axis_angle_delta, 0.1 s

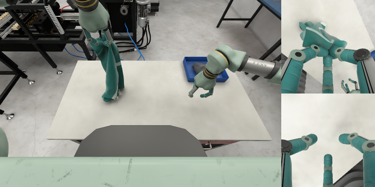R 445 -298 964, 0 0 -100, -100 0 0, 46, tips 0 -31 146, 27 16 146, -26 15 146. L 524 145 1214, 26 0 -96, 96 -10 26, 2, tips 0 11 143, 7 -4 142, -6 -4 142. Base. Head 0 57. Camera 96 -1 1506, 54 0 -84, 0 -100 0

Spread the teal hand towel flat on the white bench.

right position: 0.0 -0.3 0.0; rotation: -0.99 0.11 -0.06 0.1; gripper: 4.6; thumb: 0.0 0.1 0.0; index: 0.0 0.0 0.0; middle: 0.0 0.0 0.0
left position: -0.9 -6.1 5.0; rotation: -0.15 -0.97 0.17 3.0; gripper: 1.3; thumb: 0.0 -1.9 -1.2; index: -2.3 1.3 -1.8; middle: 2.2 1.4 -1.8
base: 0.0 0.0 0.0
